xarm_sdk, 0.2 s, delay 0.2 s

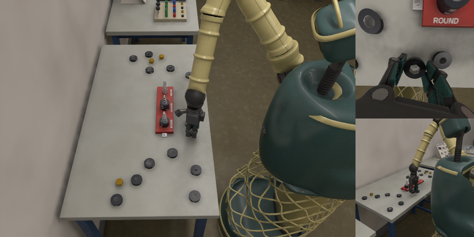R 499 -74 52, 0 1 -100, -17 -98 -1, 48. Base. Camera 509 769 1153, 5 -64 -77, -100 -8 1
arm.set_servo_cartesian([499.4, -74.0, 51.8, -179.6, -0.1, -10.1])
arm.set_gripper_position(365)
base.move(0.0, 0.0, 0.0)

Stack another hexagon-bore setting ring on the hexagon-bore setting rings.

arm.set_servo_cartesian([561.3, -138.6, 107.6, -179.8, -0.1, -3.0])
arm.set_gripper_position(290)
base.move(-0.1, 0.0, 0.0)
